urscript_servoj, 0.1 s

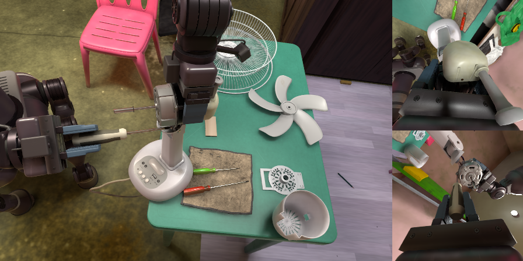R joints 89 9 -94 79 -63 -21 2, 530 332 1036, 20 98 -5, -82 19 54, 25. L joints 64 103 -72 103 107 -59 92, 532 518 1054, 20 -14 -97, 96 -18 22, 74. Torso joints 246. Camera 788 368 1447, -42 30 -86, 43 90 10
servoj([1.5583, 0.1548, -1.6368, 1.3842, -1.1026, -0.3700, 0.0317]) # right
rq_move(187) # right
servoj([1.1217, 1.7897, -1.2547, 1.8020, 1.8642, -1.0230, 1.6017]) # left
rq_move(53) # left
set_torso([0.246])

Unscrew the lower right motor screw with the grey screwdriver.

servoj([1.6951, 0.1211, -1.8014, 1.3774, -1.0605, -0.5209, -0.3608]) # right
rq_move(255) # right
servoj([1.1186, 1.7851, -1.2534, 1.7973, 1.9014, -1.0248, 1.5734]) # left
rq_move(79) # left
set_torso([0.248])
